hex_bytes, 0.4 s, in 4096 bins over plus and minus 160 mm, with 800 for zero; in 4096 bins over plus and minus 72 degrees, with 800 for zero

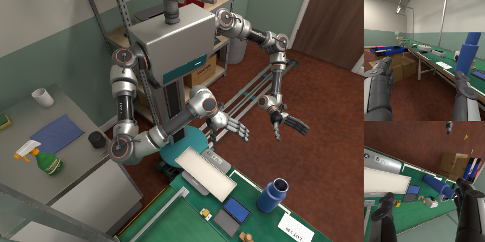R 145 728 468, 50 81 -30, 81 -56 -17, 126, tips 0 -75 145, 23 74 147, 0 74 147, -23 74 147. L 480 869 569, 28 0 -96, -96 0 -28, 126, tips 0 76 145, 23 -74 147, 0 -74 147, -23 -74 147. Base. Camera 893, -6 78 62, 100 8 0

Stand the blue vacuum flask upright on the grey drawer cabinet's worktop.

7FF7FC8058008008000008008008008008008008008008008008008008008008008008008000008008008008008008008008008008008008007D5926692
